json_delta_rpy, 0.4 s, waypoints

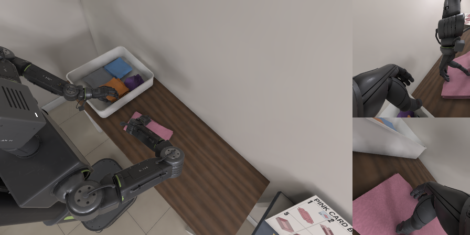R 454 17 818, -1 -1 -100, 92 39 -1, 70, tips 13 -2 105, 18 81 105, 4 81 105, -11 81 102, -23 81 90. L 400 191 953, 48 -28 -83, -72 41 -56, 41, tips 12 -12 104, 18 -66 105, 3 -67 105, -10 -67 102, -23 -69 92. Base. Camera 188 -357 1828, 40 24 -89, 70 -70 13

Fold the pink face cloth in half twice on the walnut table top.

{"right": {"position": {"x": -11.5, "y": 4.1, "z": -1.1}, "rotation": {"roll": -0.1, "pitch": 0.1, "yaw": 12.2}, "thumb": {"thumb_x": -0.5, "thumb_y": -0.8, "thumb_z": -0.5}, "index": {"index_x": 0.2, "index_y": -1.2, "index_z": 0.2}, "middle": {"middle_x": 0.0, "middle_y": -1.0, "middle_z": 0.0}, "ring": {"ring_x": 0.0, "ring_y": 0.2, "ring_z": 0.0}, "little": {"little_x": -0.2, "little_y": 1.2, "little_z": -0.6}}, "left": {"position": {"x": 0.2, "y": 0.1, "z": 0.3}, "thumb": {"thumb_x": 0.2, "thumb_y": -0.7, "thumb_z": 0.0}, "index": {"index_x": 0.0, "index_y": 0.2, "index_z": 0.0}, "middle": {"middle_x": 0.0, "middle_y": -0.1, "middle_z": 0.0}, "ring": {"ring_x": 0.1, "ring_y": 0.7, "ring_z": 0.1}, "little": {"little_x": -0.1, "little_y": 0.8, "little_z": 0.0}}}
